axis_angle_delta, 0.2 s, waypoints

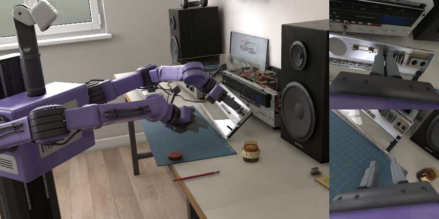R 534 253 85, 35 78 -52, 89 -10 45, 32. L 578 468 95, 60 43 -68, 60 -80 2, 9. Camera 1104 -864 551, -51 81 -30, 86 51 -8

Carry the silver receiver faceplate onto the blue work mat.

right position: 0.8 3.5 0.0; rotation: 0.93 -0.20 -0.31 14.4
left position: -0.7 -0.8 0.0; rotation: -0.56 0.48 -0.67 1.4; gripper: 0.0
